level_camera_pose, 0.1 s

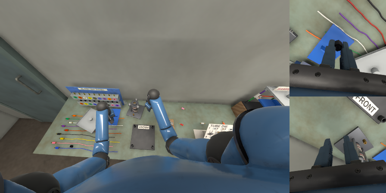R 48 714 395, -3 100 9, -75 3 -66, 28. L -288 792 331, 0 100 0, -90 0 -44, 16. Base. Camera 901, 0 81 59, 100 0 0
R512678349497600509425503434028 L428698333500600500410500456016 B500500500

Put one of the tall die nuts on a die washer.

L435691339500600501435501424007
